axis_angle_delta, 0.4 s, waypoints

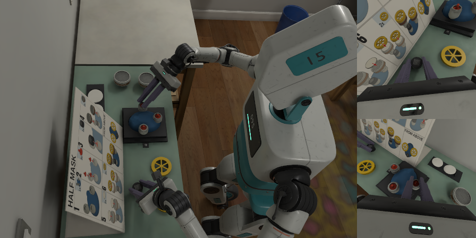R 501 -215 937, 56 43 -71, 60 -80 -1, 20. L 492 119 870, 47 -47 -74, -71 -70 0, 38. Camera 480 571 1975, -10 -57 -82, -99 -1 13

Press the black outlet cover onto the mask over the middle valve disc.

right position: 0.1 -0.2 0.5
left position: 0.0 -0.1 0.7; rotation: 0.55 -0.77 0.32 0.1; gripper: 2.8
